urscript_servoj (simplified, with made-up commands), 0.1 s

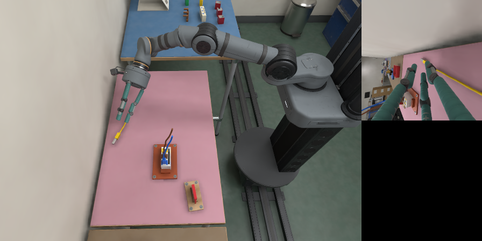R joints -9 22 72 45 43 81 78, 813 150 60, 35 80 -50, 69 -57 -44, 28. Torso joints 694. Base. Camera 594 672 811, -1 -56 -83, -100 2 0
servoj([-0.1617, 0.3817, 1.2517, 0.7785, 0.7538, 1.4143, 1.3668])
rq_move(199)
set_torso([0.694])
set_base([0.000, 0.000, 0.0000])

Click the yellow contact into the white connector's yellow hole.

servoj([-0.1543, 0.3636, 1.2896, 0.7514, 0.7649, 1.3925, 1.3742])
set_base([0.000, 0.000, 0.0006])
